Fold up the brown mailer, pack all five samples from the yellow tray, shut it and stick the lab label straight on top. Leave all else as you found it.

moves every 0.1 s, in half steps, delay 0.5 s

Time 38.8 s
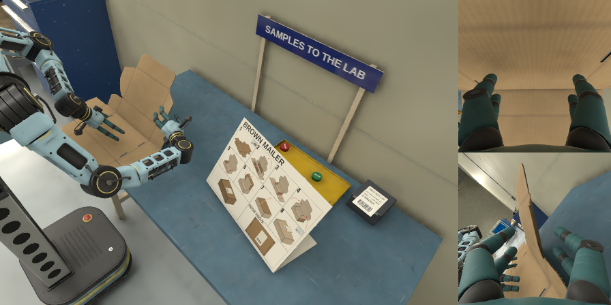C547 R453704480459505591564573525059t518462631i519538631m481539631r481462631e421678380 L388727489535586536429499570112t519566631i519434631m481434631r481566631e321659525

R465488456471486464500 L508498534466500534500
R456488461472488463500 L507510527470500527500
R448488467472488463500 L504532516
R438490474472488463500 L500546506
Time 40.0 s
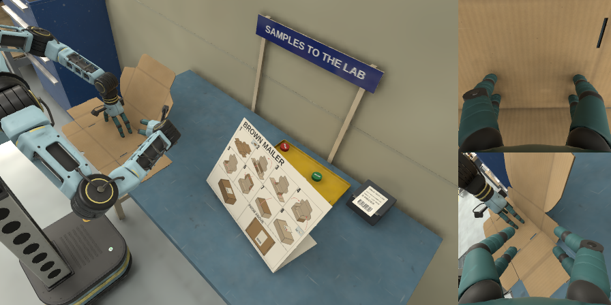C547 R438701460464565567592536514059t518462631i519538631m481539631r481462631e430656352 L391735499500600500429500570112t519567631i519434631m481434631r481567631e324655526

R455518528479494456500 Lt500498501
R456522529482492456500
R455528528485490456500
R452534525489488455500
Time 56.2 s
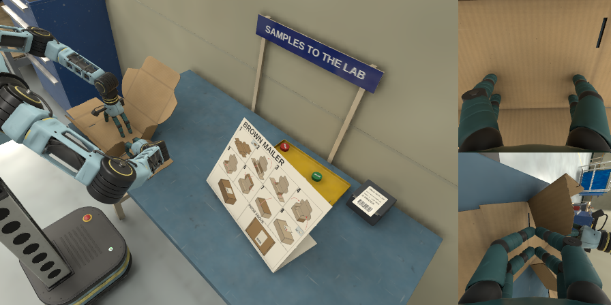C547 R422726453440559554456420540003t519490631i519510631m481509631r481491631e439650361 L391735499500600500429500570112t519566631i519434631m481434631r481566631e324655526

R531494480
Rt500501500
Ri500499500r500501500
Rm500499500
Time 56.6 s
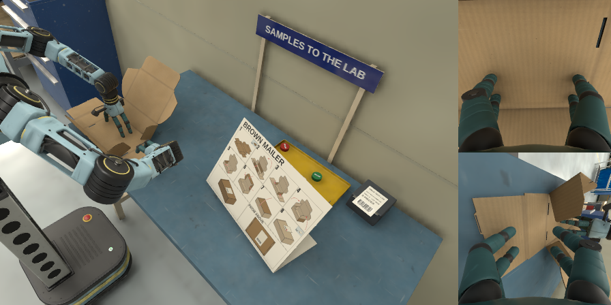C547 R439724443447570548448429547061t519461631i519538632m481537631r481463632e440644358 L391735499500600500429500570112t519566631i519434631m481434631r481566631e324655526

hold
hold
hold
hold
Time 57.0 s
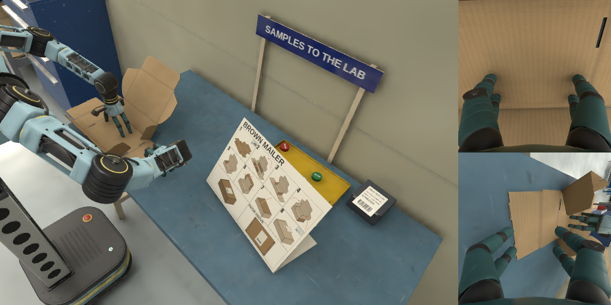C547 R445723439450575545445433550061t519461631i519538631m481538631r481462631e440643357 L391735499500600500429500570112t519566631i519434631m481434631r481566631e324655526

Lm500503501
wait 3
R496518501
R496534501 Lt500497500
R494538503
R494528503e503510514
R490516507
R486506511 Lt500498502
R482502515
R481498518r500499500
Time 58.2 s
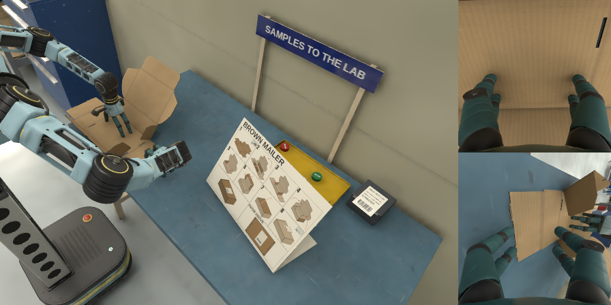C547 R444726439450574544445433550060t519462631i519538631m481538631r481462631e440645358 L391735499500600500429500570112t519566631i519434631m481434631r481566631e324655526

R487486513506500506500
R494474506511500511500
R496464501515500516500
R496460504515500518500
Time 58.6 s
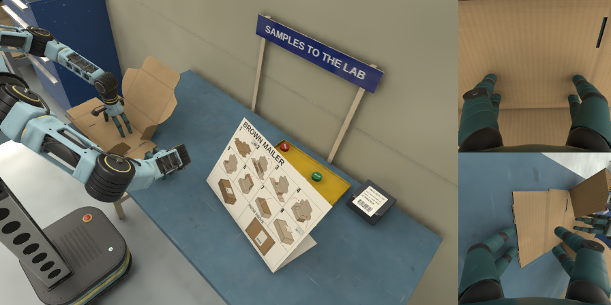C547 R443729440450575544444433550059t519463631i519538631m481538631r481463631e440646360 L391735499501600500429500570112t519566631i519434631m481434631r481566631e324655526

R491458506517500520500t500504500i500495500m500495500r500505500
R490458510517500520500t500507499i500491499m500490499r500511499
R486458511518500519500t500508499i500491499 Lm500502501
R482462515517500520500t500509499i500492499m500493499r500513499 Lt500497501
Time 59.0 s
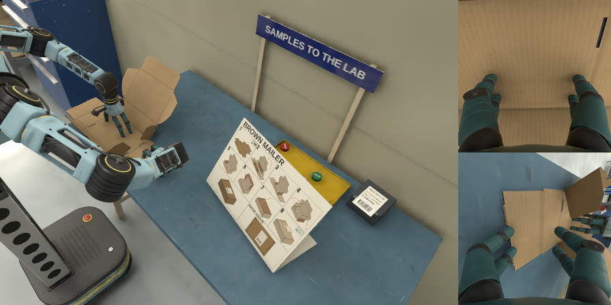C547 R442726442448571547447430548062t519460631i519538631m481538631r481460631e440646359 L391735499500600500429500570112t519566631i519434631m481434631r481566631e324655526

R477464520515500518500t500508500i500494499m500495499r500512499
R479468518514498517500t500503500i500499500m500499500r500506500
R494478500511498511500t500499500i500503500m500503500r500500501 Lt500497501
R517494475508500509500t500493501i500511501m500511501r500490501
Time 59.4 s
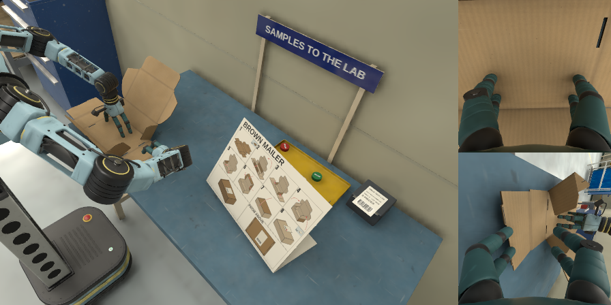C547 R441719442441561553454421541055t519462631i519533631m481532631r481462631e439645358 L391735499500600500429500570112t519567631i519434631m481434631r481566631e323655526

R533520456506500506500 Lt500497501
R531548452506500506500
R519572459506500506500
R509578469504500504500e494544531
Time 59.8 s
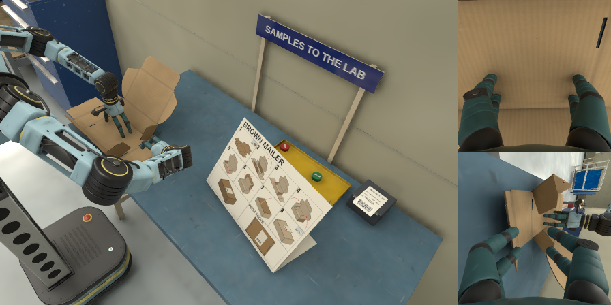C547 R438713445436551557462414534042t519469630i519527630m481527630r481472630e439645358 L391735499500600500429500570112t519566631i519434631m481434631r481566631e324655526

R500558480
R499530490
hold
hold
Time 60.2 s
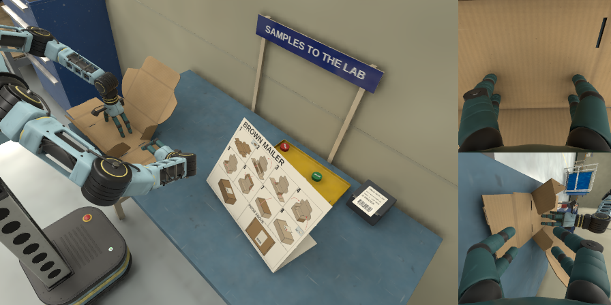C547 R443717438434546559466411531058t519463631i519537631m481537631r481463631e438649359 L391735499500600500429500570112t519566631i519434631m481434631r481566631e324655526

R499500501
R499500504
R493502518
R484504532
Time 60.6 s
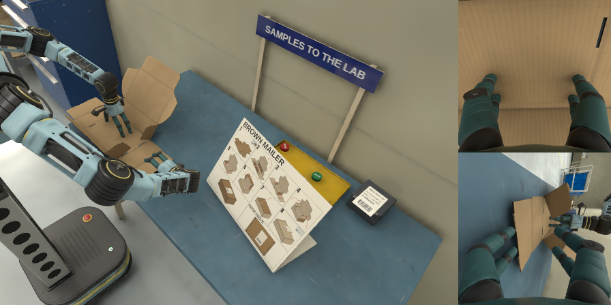C547 R444726435433544560467410529059t519462631i519538631m481538631r481462631e437653362 L391735499500600500429500570112t519566631i519434631m481434631r481566631e324655526

R476504541 Li500504501
R466502539
R459500535499502499500
R456494529497502497500
R457466522496500496500
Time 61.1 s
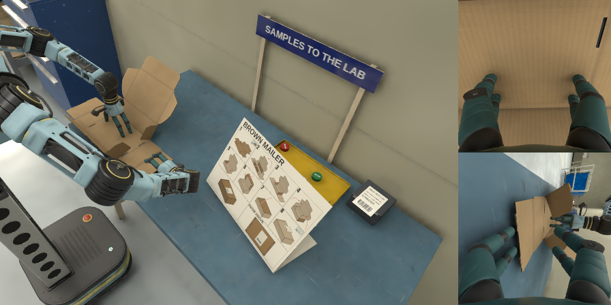C547 R443726436433544560467410529059t519462631i519538631m481538631r481462631e437654362 L391735499500600500429500570112t519566631i519434631m481434631r481566631e324655526

R460434517
R462412521
R459408529
R453414541500500500500e509458483
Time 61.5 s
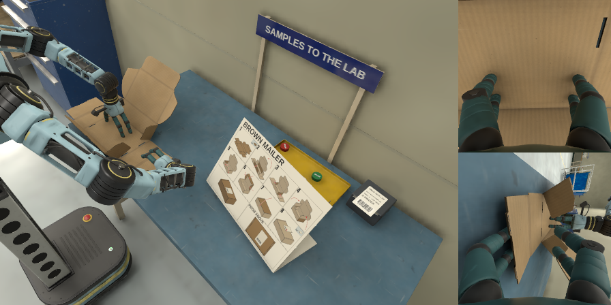C547 R438727442434545560467411530059t519462631i519538631m481538631r481462631e437654362 L391735499500600500429500570112t519566631i519434631m481434631r481566631e324655526

R446422548r500501500 Lm500503500
R437432553 Li500503502
R432444559
R426458565
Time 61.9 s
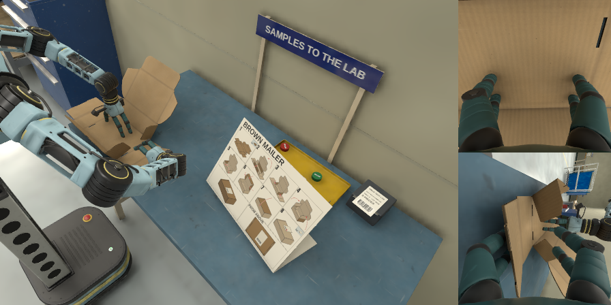C547 R432717446435547559465412532060t519461631i519538631m481538631r481461631e438647357 L391735499500600500429500570112t519566631i519434631m481434631r481566631e324655526

R423472567r500502500 Li500504502m500502501
R422488569
R425502566t499501499 Lm500502502
R446506548
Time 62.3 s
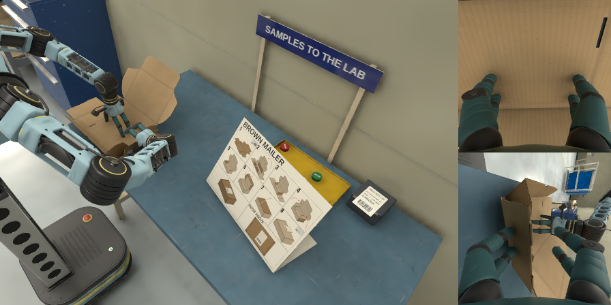C547 R423704454435548559464412532060t519461631i519538631m481538631r481461631e439643356 L391735499500600500429500570112t519566631i519434631m481434630r481566631e324655526

R476502521t500501500
R519496479 Li500504501
R553492445t501500500e496466459
R576502423t500499500e495458452
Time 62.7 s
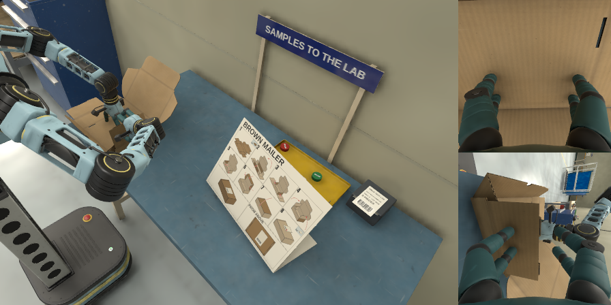C547 R410700465435548559465412532060t519462631i519538631m481538631r481462631e440647363 L391735499500600500429500570112t519566631i519434631m481434630r481566631e324655526

R585514419 L496508499t500498501
R587528420 L496482499
R583532427 L496458499
R557524447r500499500 L497456500
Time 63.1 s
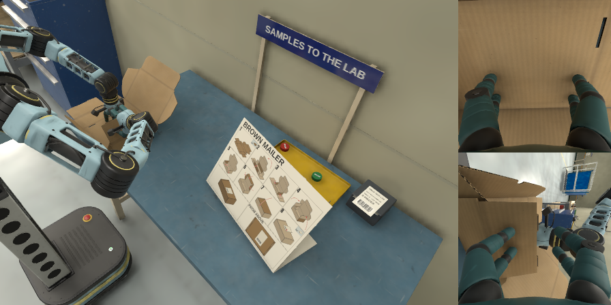C547 R407700467435548559465412532059t518463631i519538631m481538631r481463631e440647362 L391735499500600500429500570112t519566631i519434631m481434631r481566631e324655526

R528512472 Lt500501500i500499500m500500499r500502500
Lt500502499i500497499m500499499r500503499
Lm500498499
hold
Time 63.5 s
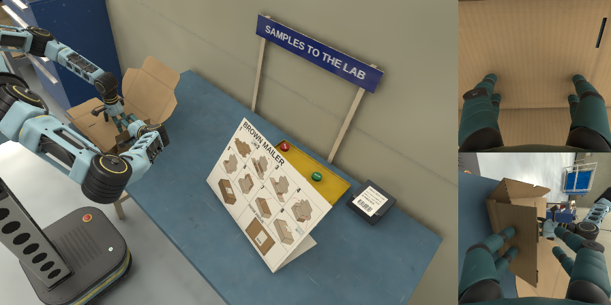C547 R422702454435547559465412532060t518462631i519538631m481538631r481463631e439642355 L391733499500600500429500570112t519565632i519436632m481435632r481564632e323654527

R503502494 L494492500499498499500t500495500i500504500m500505500r500496500
R528506472 L480460503490492493500i500504500m500505500e464480524
R553510454499500499500t500494500i500506500m500506500r500494500 L463426508482484484500t500495500i500504500m500505500
R554508483487500490500t500482500i500518500m500518500r500482500 L445408524476478479500t500496500i500504500m500504500r500497500
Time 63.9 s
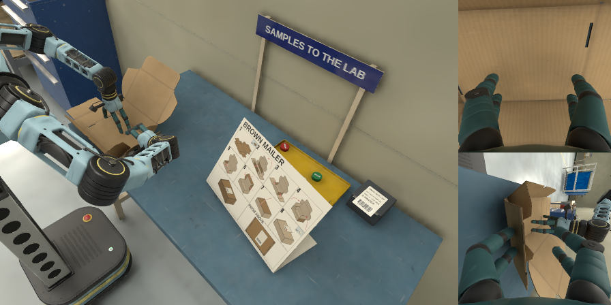C547 R427705449435547559465412532060t518462631i519538631m481538631r481462631e438641354 L391729499500600500429500570112t519566631i519435632m481435631r481565632e323653527

R538504533476500481500t500479500i500521500m500521500r500479500 L432410542473474476500t500496500m500504500r500497500
R523496575468502473500t500485500 L426432567470474476500t500496500i500504500m500504500r500497500
R519486588465504467500 L424454589470474476500t500496499i500503499m500504499r500497499
R516470576465504467500 L424474600470474476500t500496499i500503499m500504499r500497499
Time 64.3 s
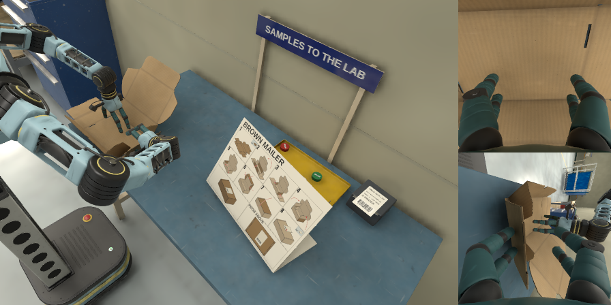C547 R430705446435547559465412532060t518462631i519538631m481538631r481462631e438641353 L390725499502600497427503569107t519561631i519438632m481439631r481562632e318651531

R512454561463502469500i500502500r500498500 L426482604472474474500t500495500i500504500m500504500r500497500
R497436551462500470500m500501500 L429490607473474476500t500494500i500505500m500506500r500496500
R477428548461498471500e528476571 L434498610473474476500t500494500i500505500m500506500r500495500
R446442556465498473500 L451516613473474476500t500494500i500505500m500505500
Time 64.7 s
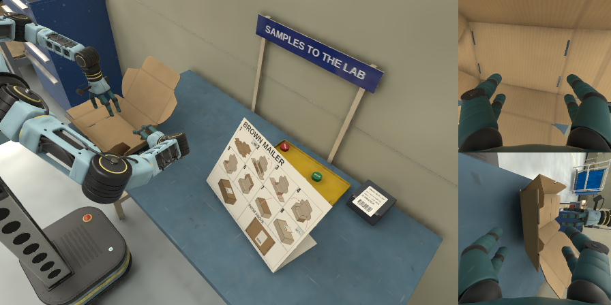C547 R437706451440561552457421543101t518441631i519558631m481558631r481442631e441643360 L380711506518597484420524555098t519556631i519442632m481443631r481558632e294644536

R418470564468500476500 L474536613473474476500t500494500i500505500m500506500r500496500
R398512564473500476500 L503558603473474476500t500494500i500505500m500506500r500495500
R391544554478498477500 L528574591473474476500t500494500i500505500m500506500e551554503
R394570543480496474500 L548584571473474476500t500494500i500505500m500506500r500495500
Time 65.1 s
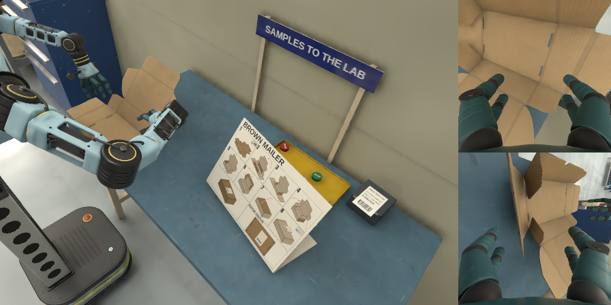C547 R439699462453580536444441558104t518440631i519560631m481560631r481440631e446641370 L368708524535589472418544537086t519549631i519447631m481449631r481554631e273639533

R398584536483496472500 L562586551475474474500t500495500i500505500m500506500r500495500
R405594532485496470500 L576576512475474474500t500495500i500505500m500505500r500495500
R414602529485496467500e461536606 L581562477478474477500t500495500i500505500m500505500r500495500
R429610525485494465500 L561538465485480484500t500495500i500505500m500505500r500495500
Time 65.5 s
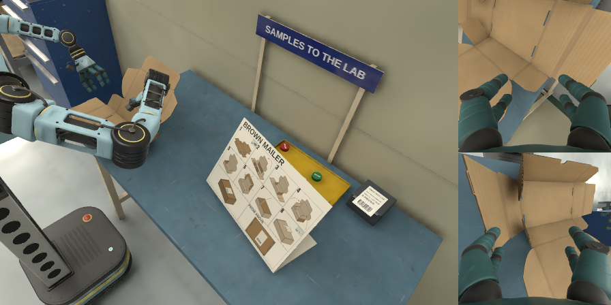C547 R426696472466592520437462568104t518440631i519560631m481560631r481440631e448641387 L365714542551578464421559516073t519542631i519453631m481456631r481549631e274643532

R446614519486492463500 Lt500495500i500505500m500505500r500495500
R466602511490494473500 L510504487497496497500t500495500i500505500m500505500r500495500
R484582504 Lt500496500i500505500m500505500r500495500
R496556499 Lt500495500i500505500m500505500r500495500
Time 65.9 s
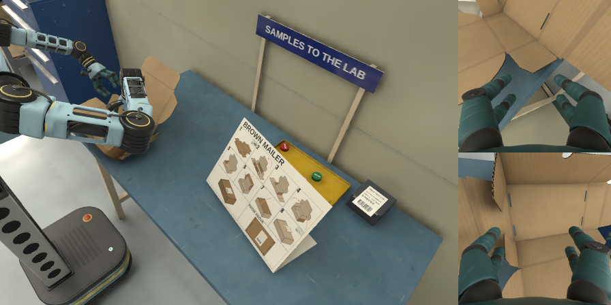C547 R409710479481598508430481569104t518440631i519560631m481560631r481440631e443648404 L376728551567563461430571494061t519536631i519458631m481462631r481544631e287656530

R501538496 Lt500496500i500505500m500505500r500495500
R500524494 Lt500496500i500505500m500505500r500495500
R501518496 Lt500496500i500505500m500505500r500495500
R501518496 Lt500496500i500505500m500505500r500495500
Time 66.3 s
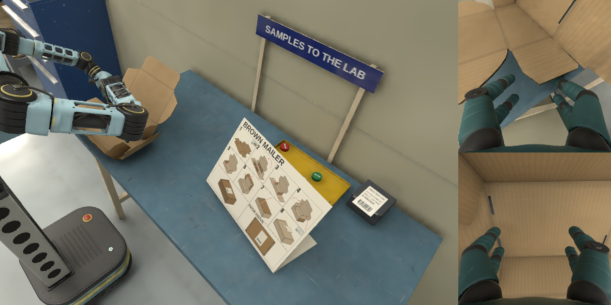C547 R401729482500600499426500567104t518440631i519560631m481560631r481440631e435654417 L381731547573557463435574486050t519529631i519464631m481467631r481538631e289659528

Rr500501500 Lt500496500i500505500m500505500r500495500
Lt500496500i500505500m500505500r500495500
Rt500501500 Lt500496500i500505500m500505500r500495500
Ri500499500 Lt500496500i500505500m500505500r500494500
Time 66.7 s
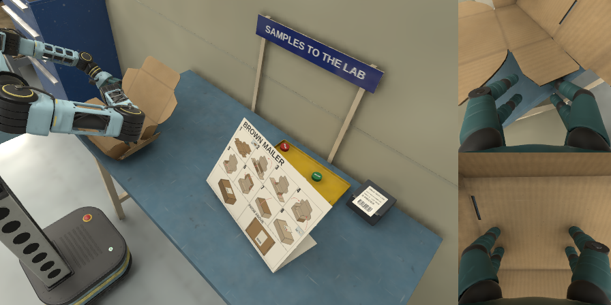C547 R401734482500600500426500567105t518439631i519561631m481560631r481439631e434656417 L382731547573557463435574486039t519524631i519469631m481473631r481533631e289659528

Lt500496500i500505500m500505500r500494500
Rt501502501r500502501 Lt500496500i500505500m500505500r500494500
L503498500t500496500i500505500m500505500r500494500
L504498499t500496500i500505500m500505500r500494500
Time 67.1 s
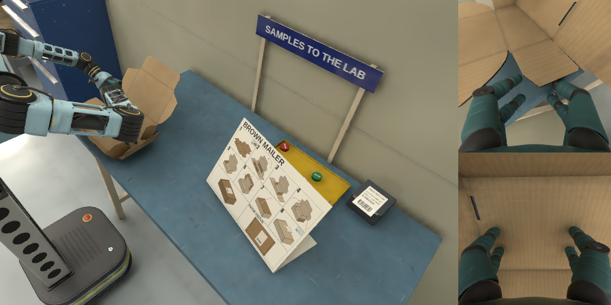C547 R401735482500600500426500567105t518439631i519560631m481560631r481439631e434656417 L381731547573557463435574486028t519519631i519475631m481478631r481528631e289660528

Lt500496500i500505500m500505500r500494500
Rr500503501 Lt500496500i500505500m500505500r500494500
Lt500496500i500505500m500505500r500493499
Rt500503501 Lt500496500i500505500m500505500r500492499
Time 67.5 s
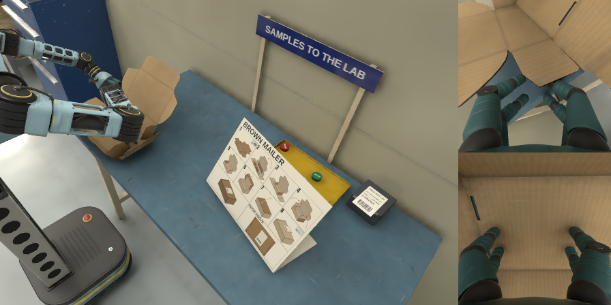C547 R401735482500600500426500567105t518439631i519560631m481560631r481439631e434656417 L381731547573557463435574486018t519514631i519480631m481484631r481521631e289660528

Lt500496500i500505500m500505500r500492499
Ri500499501 L496500484500502500500t500497500i500505500m500504500r500493499
Rt500503501 L480498463501502499500i500505500r500494500
Rr500503501 L469496443506508497500i500505500r500495500
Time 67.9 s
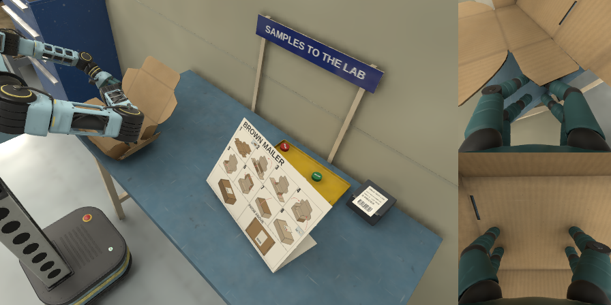C547 R401735482500600500426500567105t519439631i519560631m481560631r481439631e434656417 L381731547573557463435574486007t518509631i519486631m481490631r481518632e289659528

Rt500503501i500498501 L465488430511516494500i500502499r500499500
Rr500504501 L471482428514526492500t500495498i500508496m500507497r500494497
L481478432517534489500t500494498i500509496m500509496r500493496
Rm500499501 L491476436520538486500t500491496i500513494m500513494r500488494e482484504
